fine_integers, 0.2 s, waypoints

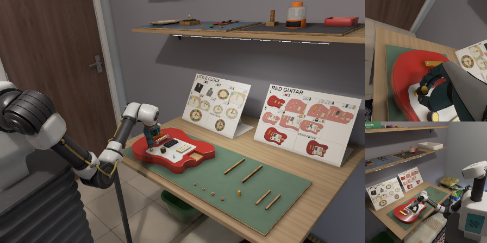R 552 -174 875, 1 1 -100, 85 53 1, 16, tips 15 29 125, 24 60 126, 6 59 125, -10 43 56, -22 42 51. Base. Camera -417 -850 1504, 81 42 -41, 42 -90 -8
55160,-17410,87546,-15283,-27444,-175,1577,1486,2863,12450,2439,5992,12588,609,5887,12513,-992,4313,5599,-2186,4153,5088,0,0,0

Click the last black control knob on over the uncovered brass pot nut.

55128,-17481,87057,-15278,-27442,-171,41,1705,4736,11913,2209,4931,12258,577,5171,12202,-1009,4296,5584,-2112,4075,5156,-20,7,-2
